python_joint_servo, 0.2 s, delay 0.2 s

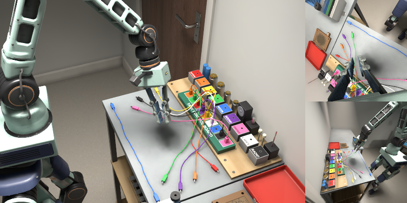R joints -11 17 -11 123 -31 38 -26, 452 -96 158, 12 -37 -92, -76 57 -33, 17. Torso joints 398. Base. Camera 159 -909 1009, 22 71 -67, 95 -30 0
arm.servo_j([-0.194, 0.290, -0.195, 2.144, -0.545, 0.662, -0.453])
arm.gripper.move(0.017)
torso.move(0.398)
base.move(0.000, 0.000, 0.000)

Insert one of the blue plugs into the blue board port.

arm.servo_j([-0.218, 0.300, -0.256, 2.235, -0.787, 0.702, -0.501])
